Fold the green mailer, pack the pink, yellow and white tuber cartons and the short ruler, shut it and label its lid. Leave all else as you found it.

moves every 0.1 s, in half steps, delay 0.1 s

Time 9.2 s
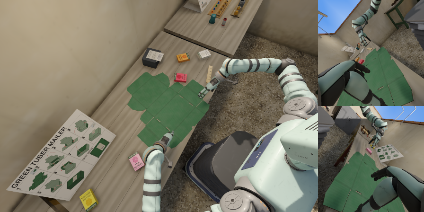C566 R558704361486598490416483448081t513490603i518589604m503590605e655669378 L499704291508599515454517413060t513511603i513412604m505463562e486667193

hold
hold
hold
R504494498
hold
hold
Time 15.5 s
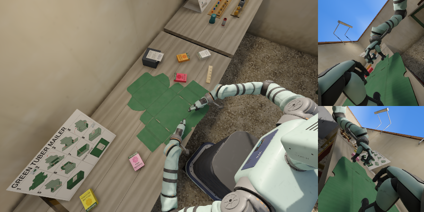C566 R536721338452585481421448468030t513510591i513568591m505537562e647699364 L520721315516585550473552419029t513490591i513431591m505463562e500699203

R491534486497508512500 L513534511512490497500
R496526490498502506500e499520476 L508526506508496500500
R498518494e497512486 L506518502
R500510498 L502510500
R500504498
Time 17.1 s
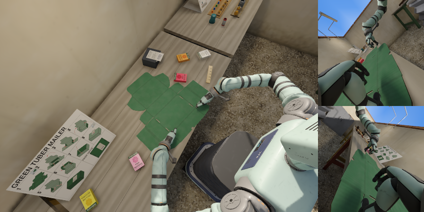C566 R553727351474596487416471453030t513510591i513568591m505537562e655686371 L503726299512596527457529414030t513490591i513431591m505463562e491683196

R523536523505494486500 L475536473486506507500
R506524506502498494500 L494524492
R498510494 L506512502
R496502490 L510504505
R492502490 L510502509
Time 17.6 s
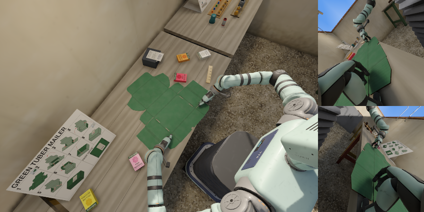C566 R559734356485598491416482449030t512510591i513568591m505537562e655685372 L498734293508598516452518414030t512490591i513431591m505463562e491682196

R492502492 L508502510t501500500
R494502494 L506502506
Lt501499500
hold
Rt501502500 Lt502498500
R498502496498500502500 L504504504502500498500
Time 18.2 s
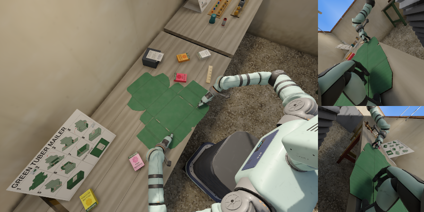C566 R557734355486599492416483449031t513509591i513568591m505537562e654685372 L499734294508599515452517414031t512491591i513431591m505463562e491683198

R498502496494500508500 L504502502508500496500
R500500496491500514500 L504500500514500491500t501497499
R500498496489500517500 L504498500517500489500
R500494496489500517500t501503499 L504494500517500489500
R500492496489502519500 L504490502517500489500t502497499
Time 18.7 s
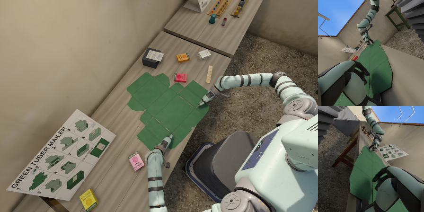C566 R557733355477596486418473449031t513509591i513568591m505537562e656687371 L499733294513596524453527416030t512491591i513431591m505463562e493685195

R500488498491502518500 L504488502518498491500
R500490496t501504499 L506490500512498493500
R500494494496500504500
hold
L506496504502500500500t502496499
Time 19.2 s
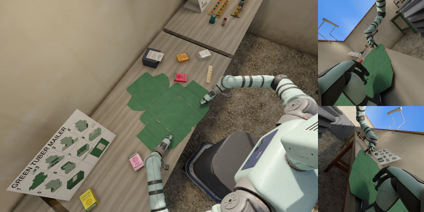C566 R558732355468593481421463451031t512509591i513568591m505537562e660690368 L499732294518593533455537419030t513491591i513431591m505463562e496688192

Rt502504498
R498494494 L506494504
R496482492t502505498 L506482504t501496498
R491468488 L508468508
R487458483 L515458513
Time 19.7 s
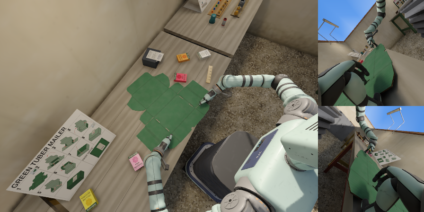C566 R557729355468593481421463451030t513510591i513568591m505537562e660689368 L499729294517593533454537419030t513491591i513431591m505463562e495687192

R481456477t501505498 L523456519t501495498
R470458467498504502500 L529458529502496498500
R462462460498506502500 L538462538502494498500
R454476454496508504500t502502499 L544474548504492496500
R450488452496512506500t502499500 L547488552506488496500t502501500
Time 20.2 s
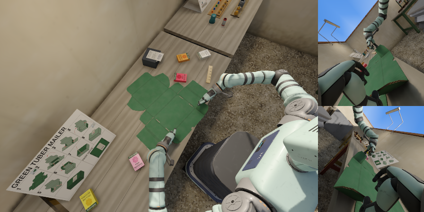C566 R551717348468593482420463453025t512515589i513568591m505537562e656684372 L505717300516593533457537418024t513485589i513431591m505463562e491681195

R452502452494514508500t502496501 L547502552510486496500
R454512454493514512500t502494501 L545512550514486493500t501507502
R460518458491516518500t501494501 L540518542518486491500t500507501
R470524461491516522500t500495500e497576442 L538522530522484493500t500505501
R480530469493514522500t499496500 L531530520522486495500
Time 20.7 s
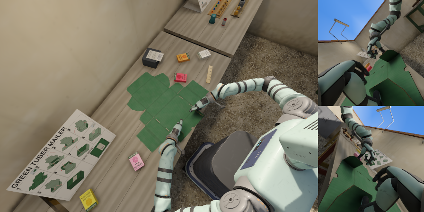C566 R538719337456588482419452467028t515512590i513568591m505537562e648694368 L516719314517588545470548418028t514489590i513431591m505463562e493689203

R487534477495512518500t499497500 L523534515520488495500t500503500
R489532487497508512500 L515534511514492495500t499502500
R494528492498504508500 L508528508t499501500
R496520496 L504518504502498500500
R500510498 L502510502t500499499
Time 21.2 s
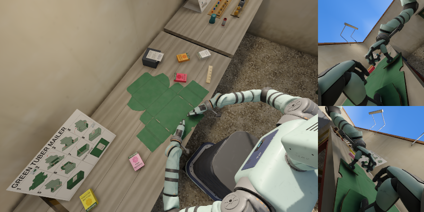C566 R534728332444581482423441475031t513509591i513568591m505537562e648706357 L520728318516581556478559422032t513492591i513431591m505463562e502701203

R500508498t499500499 Lt500499499
hold
hold
R507470518503494488500 L486470493488508503500t501500500
R518432535509488474500 L467432484474512507500
